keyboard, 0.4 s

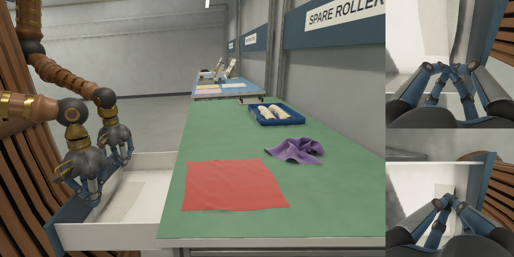R -342 404 509, -1 100 -5, -67 3 74, 6, tips 0 -6 182, 6 7 182, 2 20 174, -8 5 183. L -335 408 746, 0 100 5, -74 4 -67, 6, tips 0 14 177, 12 -1 176, 0 -12 175, -5 2 171. Base. Camera 1186, -2 34 94, 100 7 0

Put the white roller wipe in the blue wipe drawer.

R> d16 f14 s1 x6 L> d15 f12 s1 x6
